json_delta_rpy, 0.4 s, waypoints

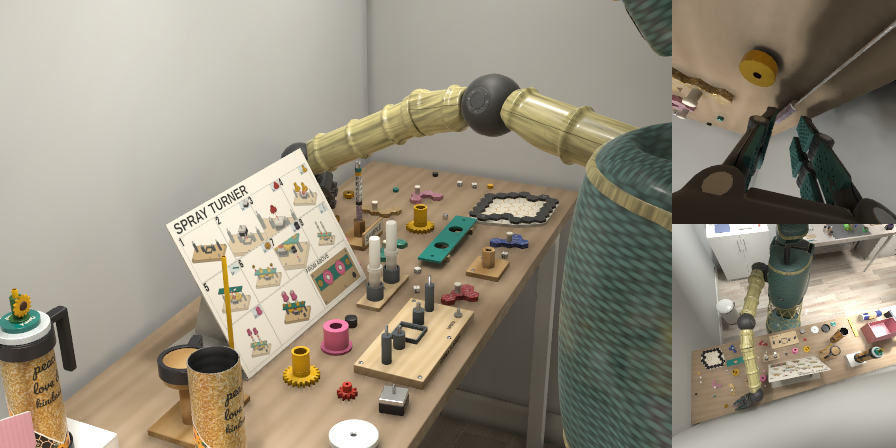R 1098 -89 42, 50 -58 -65, 76 65 0, 28. Base. Camera -673 1050 926, 76 -50 -41, -56 -83 -3

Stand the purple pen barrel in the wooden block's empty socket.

{"arm": {"position": {"x": 0.4, "y": -0.2, "z": -15.3}}}
